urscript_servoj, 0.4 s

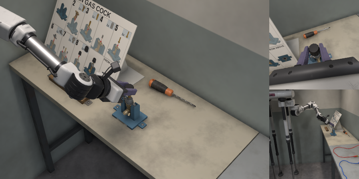R joints -49 103 109 133 -26 -67 77, 757 -97 144, 82 -8 -56, -10 -100 0, 32. Torso joints 661. Base. Camera 106 -751 1025, 52 50 -69, 69 -72 -1
servoj([-0.8537, 1.8002, 1.9055, 2.3243, -0.4514, -1.1715, 1.3437])
rq_move(180)
set_torso([0.661])
set_base([0.000, 0.000, 0.0000])

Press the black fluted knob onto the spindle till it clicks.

servoj([-0.8471, 1.7788, 1.9302, 2.3170, -0.4196, -1.1752, 1.3366])
rq_move(252)
set_base([0.000, 0.000, 0.0001])
